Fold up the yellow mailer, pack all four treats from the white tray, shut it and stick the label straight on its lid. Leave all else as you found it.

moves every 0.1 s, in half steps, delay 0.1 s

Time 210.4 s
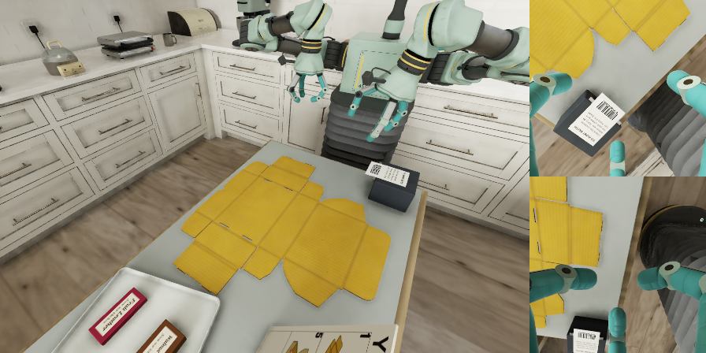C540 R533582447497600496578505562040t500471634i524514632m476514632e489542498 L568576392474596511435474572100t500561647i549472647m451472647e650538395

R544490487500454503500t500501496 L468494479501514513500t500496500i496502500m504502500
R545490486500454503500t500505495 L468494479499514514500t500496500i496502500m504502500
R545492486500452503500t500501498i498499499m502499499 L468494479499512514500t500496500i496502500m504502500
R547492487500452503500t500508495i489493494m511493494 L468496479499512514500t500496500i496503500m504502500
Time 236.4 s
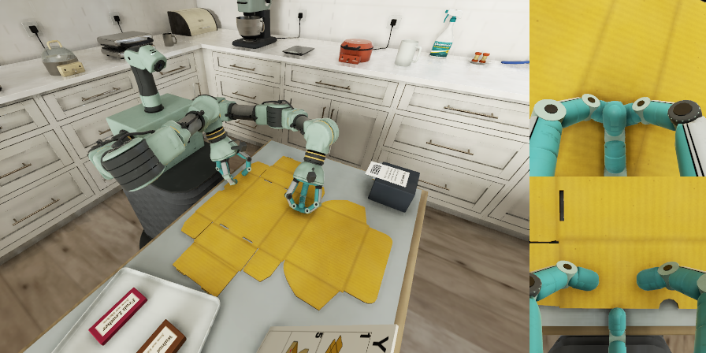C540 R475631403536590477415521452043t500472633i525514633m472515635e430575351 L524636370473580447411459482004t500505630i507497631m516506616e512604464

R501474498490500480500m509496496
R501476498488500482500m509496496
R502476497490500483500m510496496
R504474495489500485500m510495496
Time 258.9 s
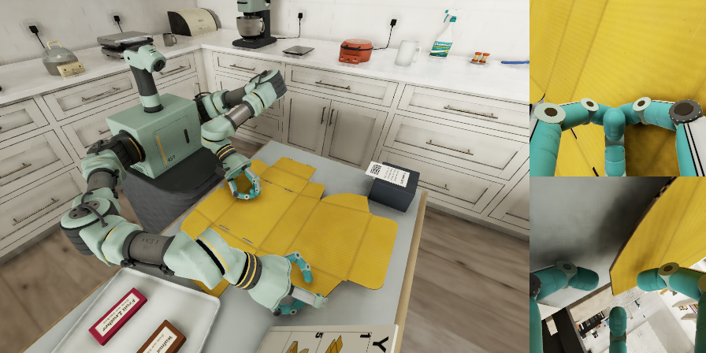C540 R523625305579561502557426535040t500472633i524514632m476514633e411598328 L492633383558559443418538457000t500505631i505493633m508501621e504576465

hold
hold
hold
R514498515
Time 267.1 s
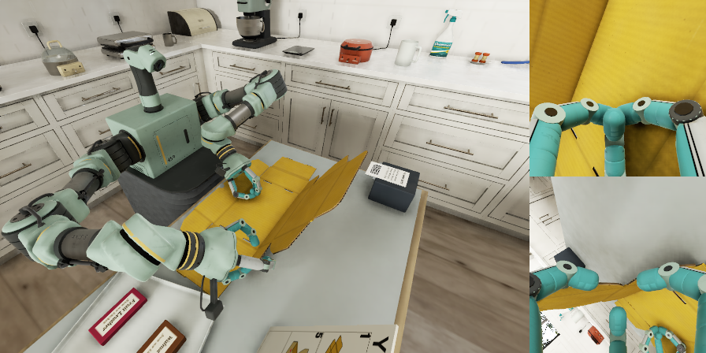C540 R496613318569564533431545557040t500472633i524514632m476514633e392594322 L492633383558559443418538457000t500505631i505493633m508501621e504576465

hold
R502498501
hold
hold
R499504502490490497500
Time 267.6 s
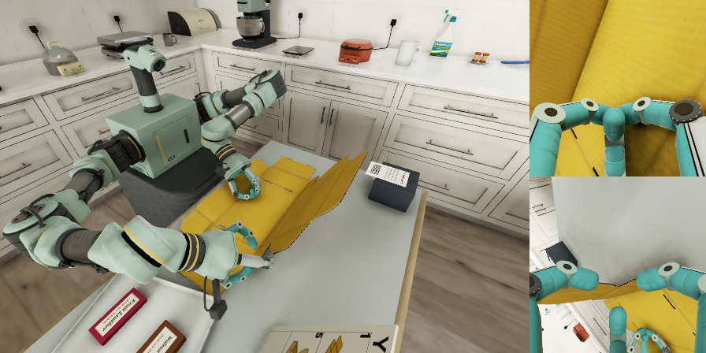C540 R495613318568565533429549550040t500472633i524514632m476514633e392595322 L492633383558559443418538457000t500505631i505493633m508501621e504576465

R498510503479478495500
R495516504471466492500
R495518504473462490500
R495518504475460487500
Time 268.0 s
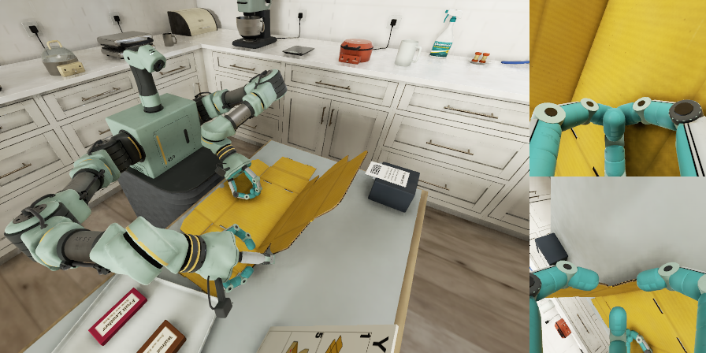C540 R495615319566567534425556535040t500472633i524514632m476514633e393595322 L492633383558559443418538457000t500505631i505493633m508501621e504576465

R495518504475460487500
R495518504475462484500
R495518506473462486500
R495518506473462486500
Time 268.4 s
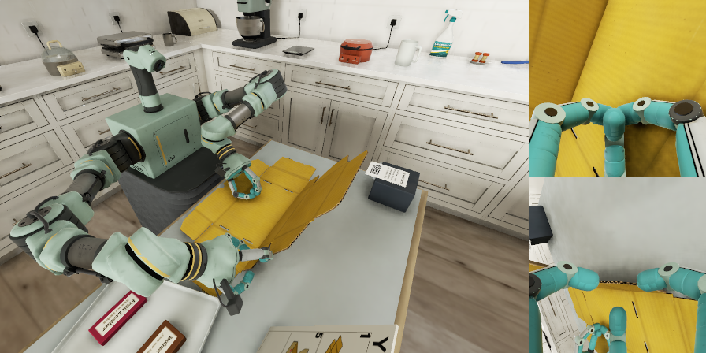C540 R494618319563567539425566509040t500472633i524514632m476514633e394597322 L492633383558559443418538457000t500505631i505493633m508501621e504576465

R496518505475460487500
R495516504475460487500
R495518504475460487500
R495518504473462486500
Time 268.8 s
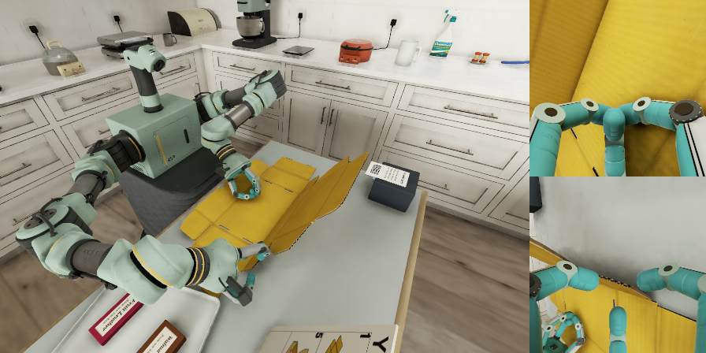C540 R493622320559568543432571482040t500472633i524514632m476514633e395598322 L492633383558559443418538457000t500505631i505493633m508501621e504576465

R496518505473462486500
R497518508473462486500
R498518513475460487500
R502522524478464486500
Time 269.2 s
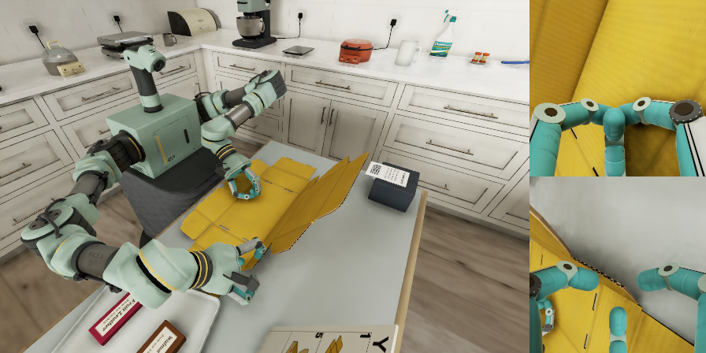C540 R492625321555570545445571457040t500472633i524514632m476514633e397599323 L492633383558559443418538457000t500505631i505493633m508501621e504576465

R506522536481470489500
R509518546487486493500
R505506548495504496500e476502492
R493492544501522498500
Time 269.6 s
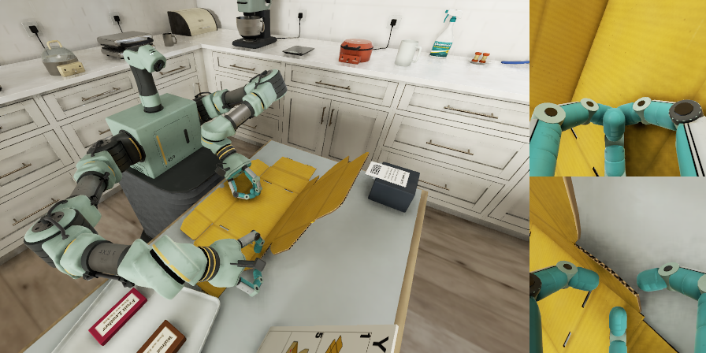C540 R493629326552572546457569442040t500472633i524514632m476514633e397601322 L492633383558559443418538457000t500505631i505493633m508501621e504576465

R478476541507532497500
R466464550511530498500
R465456561514520501500
R479456576519508504500
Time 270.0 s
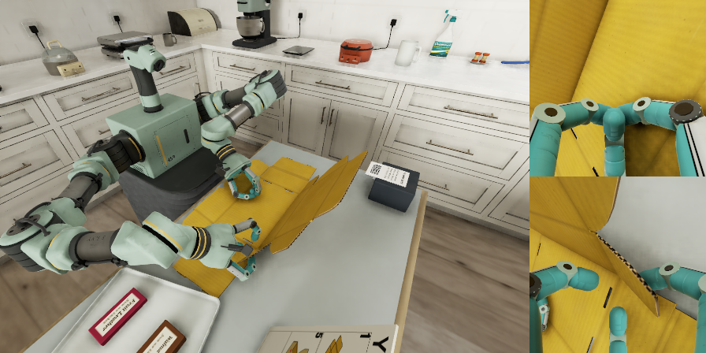C540 R489625334560570540449571452041t500472633i525515633m476514633e388600320 L492633383558559443418538457000t500505631i505493633m508501621e504576465

R499462586524500508500i499499500
R523474581519506508500i499498500 L506522502
R538488570509516509500 Lm491495510
R540498551493528507500
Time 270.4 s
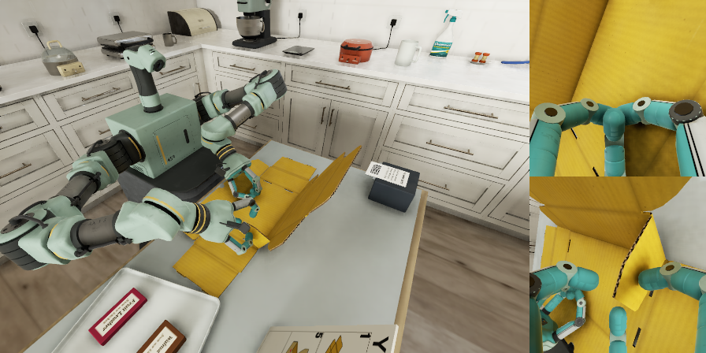C540 R489619347559567545444574462041t500472633i525515633m476514633e386599320 L492633383558559443418538457000t500505631i505493633m508501621e504576465

R537504534484534505500i498498499
R532508523478538504500
R534508517475540504500
R535512516474542506500 Lm491496510
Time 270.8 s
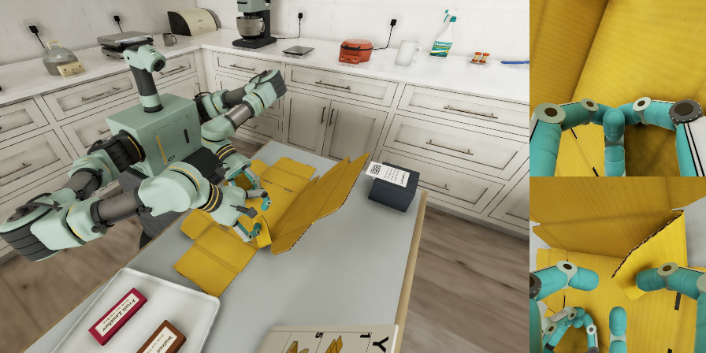C540 R495620352563572527435569468040t500472633i524513632m476514633e391594322 L492633383558559443418538457000t500505631i505492633m508501620e504576465

R538514513474542506500
R542518510474540506500
R544520507472540504500
R546522504472538504500i500500501e573454546
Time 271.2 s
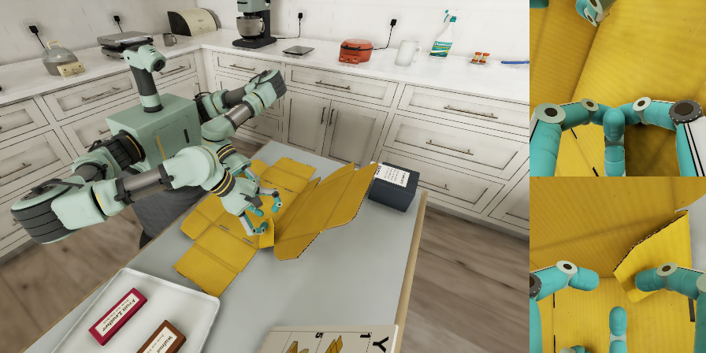C540 R502623353564577500426562474039t500472633i523513632m476514633e398586326 L492633383558559443418538457000t500505631i504493633m508501620e504576465

R539522501475532504500i501500501e566460545
R517506497489512502500
R491486496504490501500i501501500
R470470493517474497500
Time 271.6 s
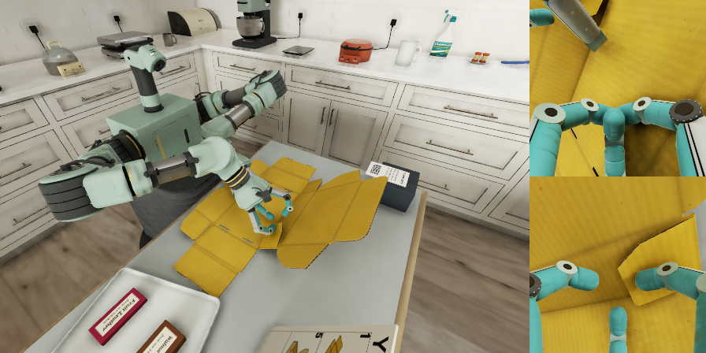C540 R507626353561577482421558479040t500472633i524513633m476514633e409580333 L492633383557559443418538457000t500506631i504493633m508501620e504576465

R463464493522466496500
R462464495524464495500
R464462496525464496500
R465462497525466496500
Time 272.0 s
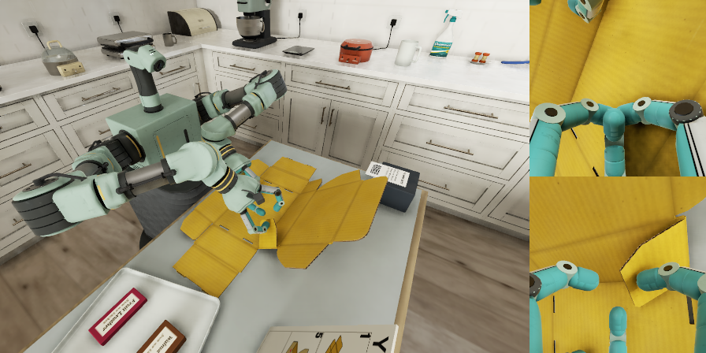C540 R501620352564577503427562472040t500472633i524514632m476514633e399583328 L492633383558559443418538457000t500505631i504493633m508501620e504576465

R465464497525466496500
R465464497525466496500
R465464497524464495500
R467464498522466496500
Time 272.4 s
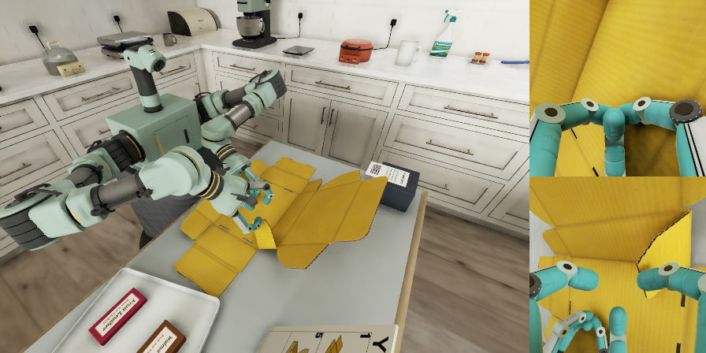C540 R495614353563573526435568467040t500472633i524514632m476514633e392588324 L492633383558559443418538457000t500505631i504493633m508501620e504576465

R470468498520470497500
R481478499514478498500
R490488500508488499500
hold
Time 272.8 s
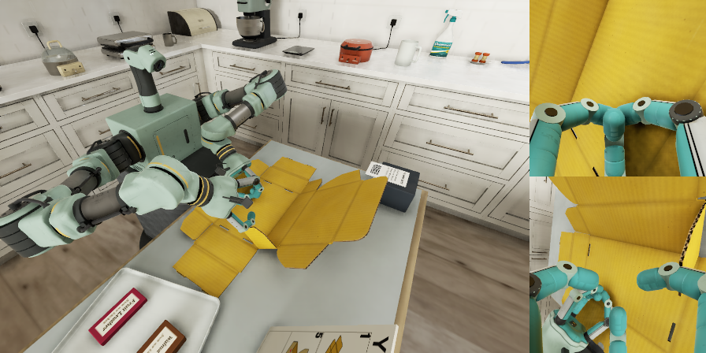C540 R490609353559568544442573465040t500472633i524514632m476514633e389591322 L492633383558559443418538457000t500505631i504493633m508501620e504576465

hold
hold
hold
hold
R472494497
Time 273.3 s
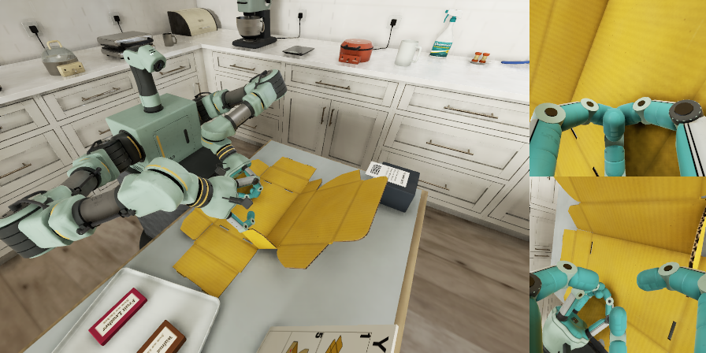C540 R490609353559567545442574465040t500472633i524514632m476514633e389592322 L492633383558559443418538457000t500505631i504493633m508501620e504576465

R442488495497502500500
R407486502489504505500
R389490514479508512500 L506518502
R384498527470510518500 L506494502t500502500
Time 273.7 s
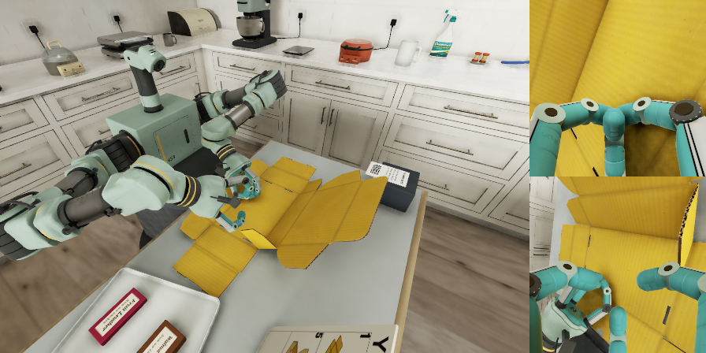C540 R482608352559568543442573464040t500472633i524514632m476514633e382592321 L492633383557559443418538457000t500505631i504493633m508501620e504576465

R387504537463514520500 L507470500504498498500
R395510543459514522500 L512454497506500509500t500501499m491496510
R403514548459514522500e465450517 L516446492504502522500t500499498
R423522555459514522500 L519458491505504538500
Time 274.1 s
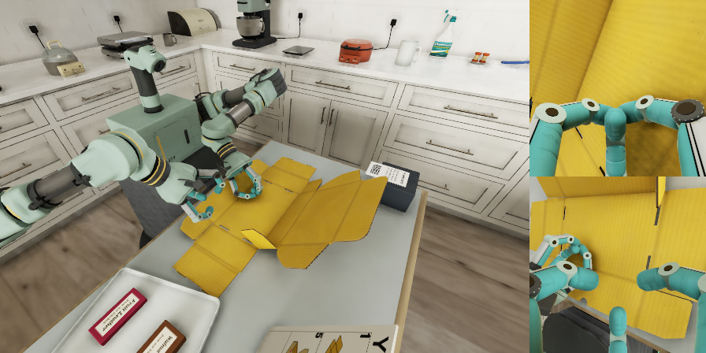C540 R463609356554581525432559456040t500472633i524514632m476514633e370587322 L493630383557561445418538457000t500508632i504493633m507502621e504574466

R450532562459516522500 L523476489504504545500t500498498
R483546572458516521500 L525488486505506548500
R508556577459516520500 L526494484505506548500
R519570576463512517500 L526494484505506548500
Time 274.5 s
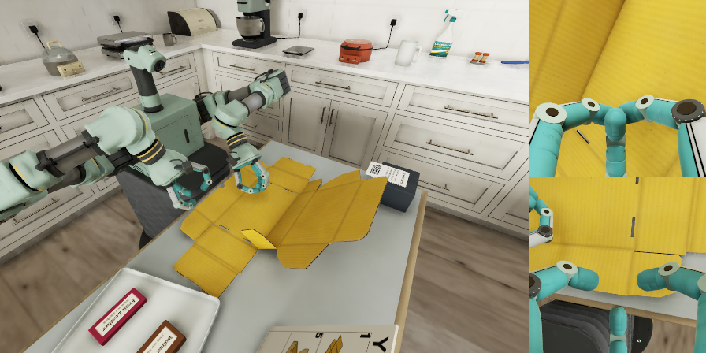C540 R453614365544590500422538451040t500472633i524514632m476514633e372576326 L496625381540574446411520460000t500508632i504493633m507502621e509578473

R522576565469510515500 L525494486505504548500t500497498
R516576543481506509500 L525494486505504548500
R508564523 L523496485505504548500
R501542508 L525496483505504548500
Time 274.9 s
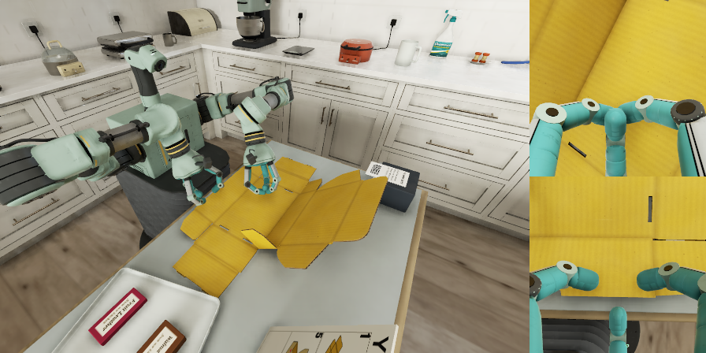C540 R456627376535592480415521451040t500472633i524514632m476514633e392568333 L500625378516584448407495463000t500508632i504493633m507502621e512585475

R498520503500500500500 L525496483506506546500
L523498485506506546500
L523502485506506546500t500497497
R499498502 L519518484504504542500
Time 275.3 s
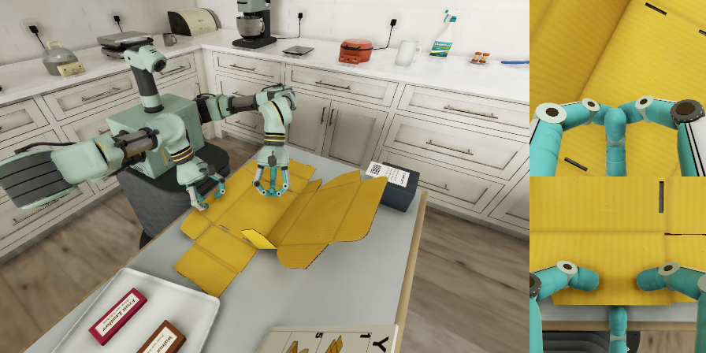C540 R457632376534591479415521451040t500472633i524514632m476514633e396570333 L504625375491587451411471465000t500508632i504493633m507502621e513591472

R500498500 L513534482503502534500
R510498493 L503546485502500521500
R521498488 L497546488
R529498484 L493544493
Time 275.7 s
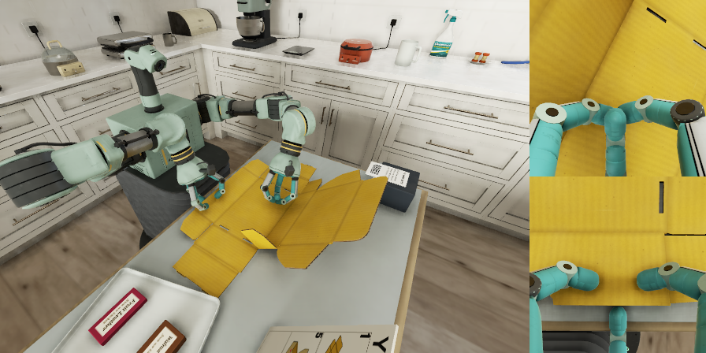C540 R457633376534591479415520451040t500472633i524514632m476514633e396570333 L506630372472584454419453465000t500507632i504493633m507502621e513598467

R529498484498500499500 L494540495
R521498488 L497528498
L496522499
hold
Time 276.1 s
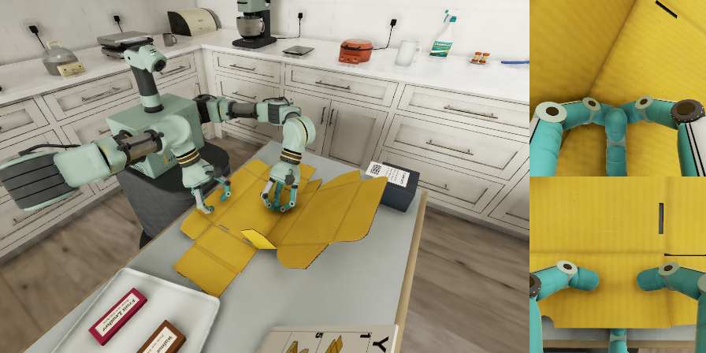C540 R461632373535591478415520451040t500472633i524514632m476514633e397571333 L506635371471583453419453465000t500508632i504495632m508503620e513601467

Lt500496498m491494511
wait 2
Rm501499499 L494524498
L494528498
Li496501498
Lt500497498
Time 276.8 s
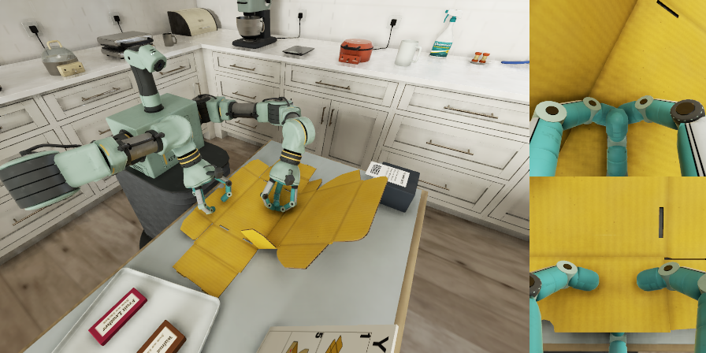C540 R462632373535591478415520451041t500472633i524514632m476514632e397571332 L506635371472583453419453465000t500507632i504496631m508504619e513601467

hold
Rm501499500
hold
Lm490494511
R504488498502500501500
R512468494505500506500
R521452488507502510500e498476513 Li496500499
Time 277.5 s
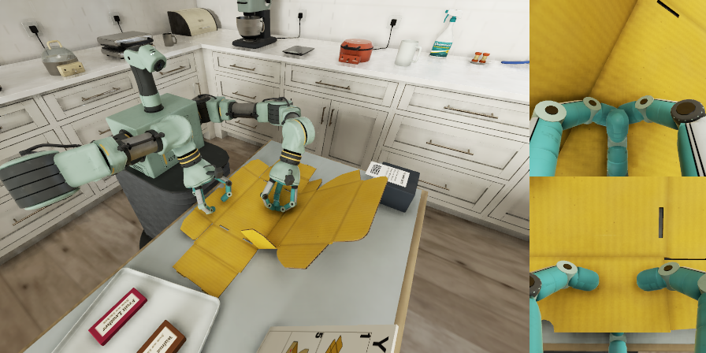C540 R462632373534591478415520451040t500472633i524514632m476514633e397571332 L506635371472583452419453465000t500508632i505496630m507504618e513602467

R531446481508502513500
R540450475508500513500 Lt500498498
R549458469508500513500
R555470465508500513500m506497497 Li496500499
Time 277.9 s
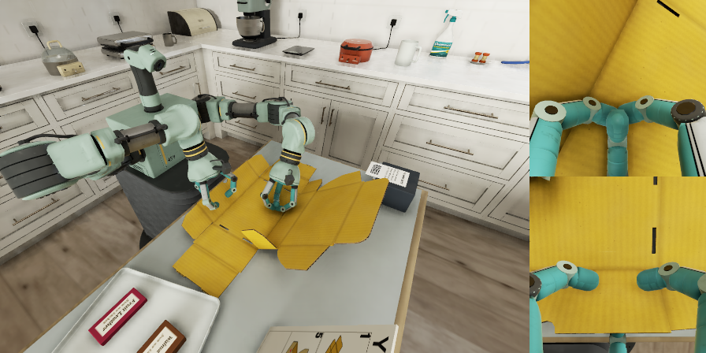C540 R467624370527595483413516453044t500472633i524514632m471517634e397567335 L506635371472583452419453465000t500508631i505496630m507504618e513602467

R560484462508500513500m507495497
R559496463506500512500m508495496
R555506465507500510500m509494496
R542508473504500508500m510494495
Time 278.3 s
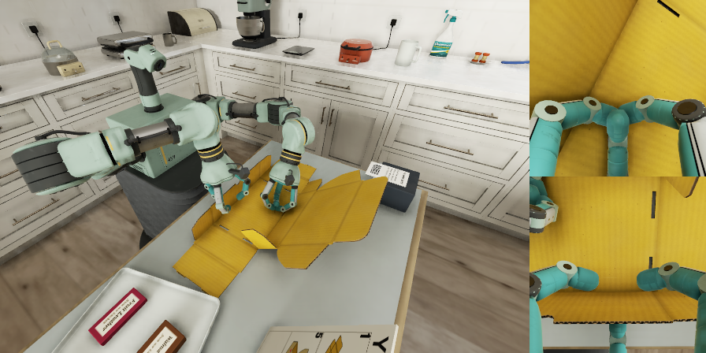C540 R476622364520597487412512453044t500472633i524514632m471517634e402567337 L506635371472583452419453465000t500508631i505496630m507504618e513602467

R526506482m510494495 Li497500500
Rm509494496
Rm507496497
R501502498
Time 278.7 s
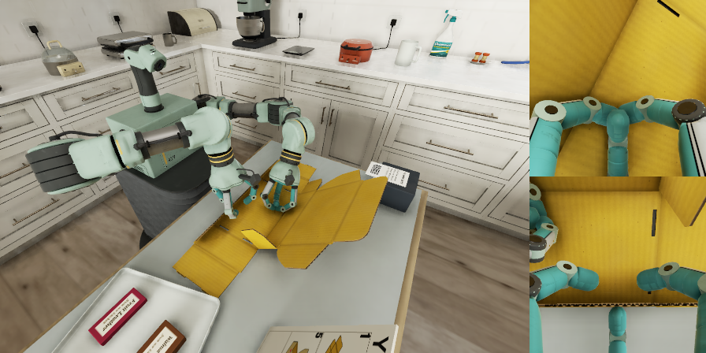C540 R480622362517598489412510453039t500472633i524514632m477513631e406568338 L506635371472583452419453465000t500508631i505496630m507504618e513602467

Li497499500
R492498504500500497500m504498499 Lm490494512
R477492515497500493500m503499500
R458490527494500491500m502499500
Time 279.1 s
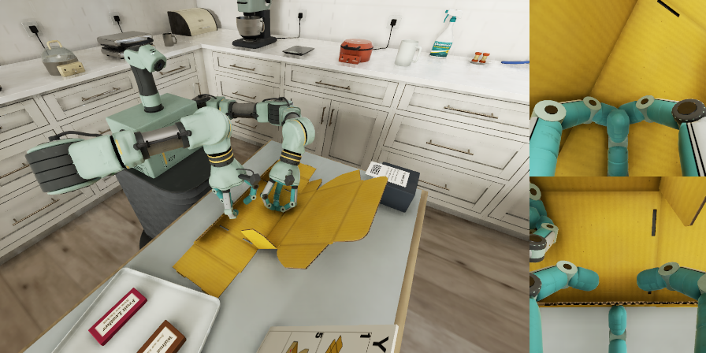C540 R479622362518598489412511453038t500472633i524514632m479512630e406568338 L506635371472583452419453465000t500508631i505496630m507504618e513602467

R445496535492500487500m500500501
R443504535492500487500m498501502
R449512530494500488500m497501502
R462512522496500492500m497501501
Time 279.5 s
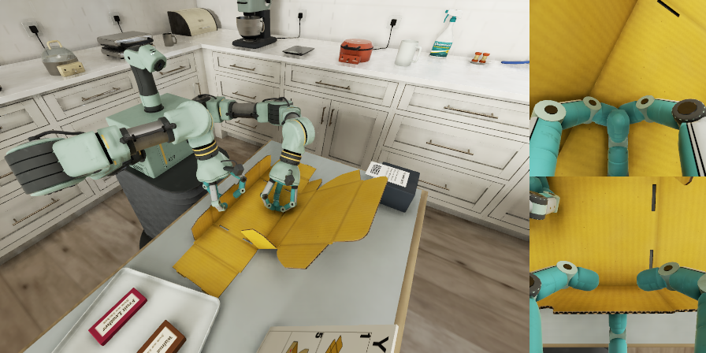C540 R471622367525596484413515453038t500472633i524514632m479512631e400566336 L506635371472583452419453465000t500508631i505496630m507504618e513602467

Rm497501501
Rm498502501 Lm490494511
hold
hold
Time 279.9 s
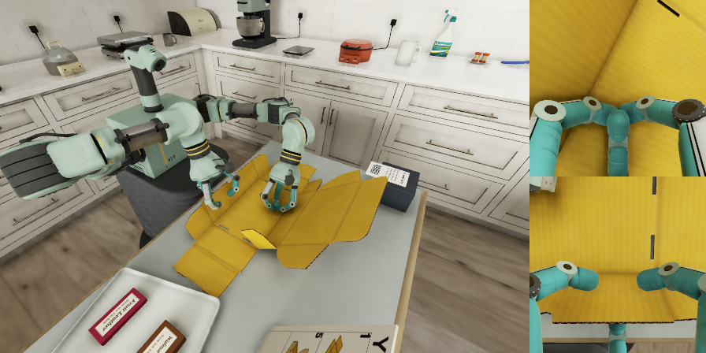C540 R468623369527595483413517453040t500472633i524514632m476514633e397567335 L506635371472583452419453465000t500508631i505496630m507504618e513602467

hold
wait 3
R490472497
R479450495502504501500
R469440488510514500500
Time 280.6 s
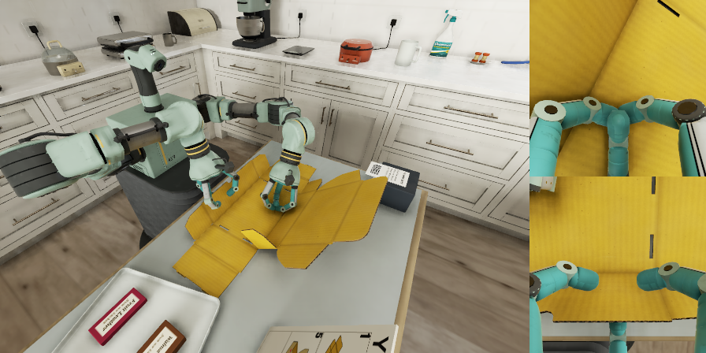C540 R467621369527595483413516453041t500472633i524514632m476514633e397567335 L506635371472583452419453465000t500508631i505496630m506504618e513602467

R463454483520524500500
R462472477527532500500
R462484475530536499500
R463490476532538501500
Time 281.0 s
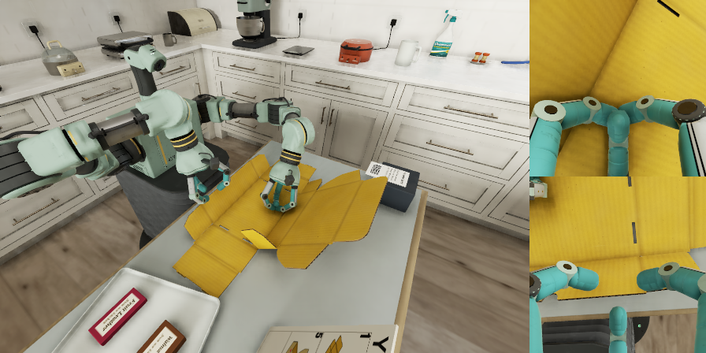C540 R461614367526596490408521467041t500472633i524514632m476514633e390565334 L506635371472583452419453465000t500508631i505496630m506504618e513602467

R462492477532538501500
R464492479532538501500 Lm490494511
R464492479530536499500
R464494479532536501500
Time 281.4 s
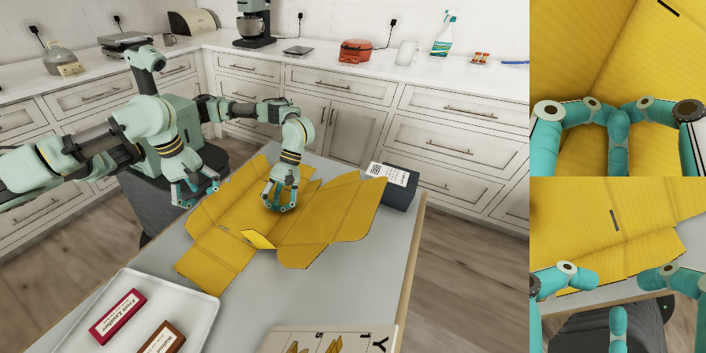C540 R455613363525597502403525492041t500472633i524514632m476514633e382570329 L506635371472583452419453465000t500508631i505496630m506504618e513602467

R465494477532536501500
R465494477532538501500
R466494478530538502500
R471498479530538502500
